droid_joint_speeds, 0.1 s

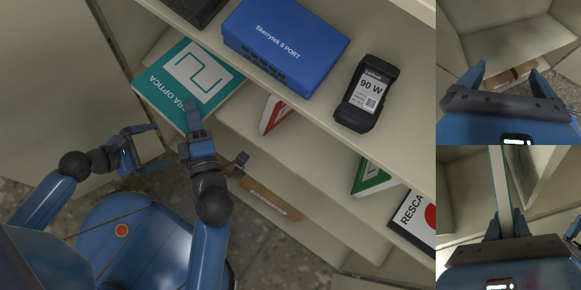R joints -27 -15 132 39 -39 -117, 436 66 923, 63 77 -10, -16 0 -99, 26. L joints 0 -41 126 42 -39 122, 351 124 717, 74 -42 -53, -54 -83 -10, 94. Torso joints 534. Camera 233 -156 1870, 18 13 -98, 59 -81 0

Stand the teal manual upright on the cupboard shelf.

[-0.32, 0.23, 0.39, -1.35, -0.53, 1.67, 1.00, 0.00, 0.00, 0.00, 0.00, 0.00, 0.00, 0.00, 0.000]
